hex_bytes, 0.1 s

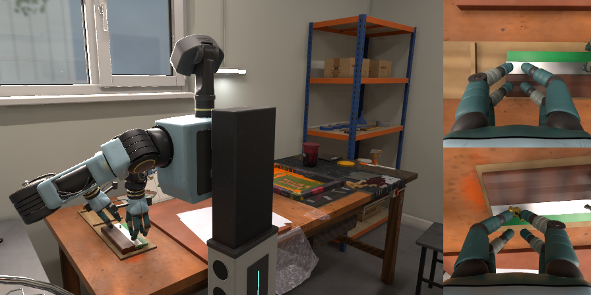R -293 526 1041, 0 100 0, -58 0 81, 10, tips 19 -13 131, 19 13 131, -19 13 131, -19 -13 131. L -411 521 1128, 36 88 29, 63 0 -78, 11, tips 19 14 131, 19 -14 131, -19 -14 131, -19 14 131. Base. Camera 574, 0 21 98, 100 0 0

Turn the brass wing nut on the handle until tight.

8077D18008027FAAB7EA1800800800800800800800800800800800800800800800800800800E57800800800800800800800800800800800800800800800
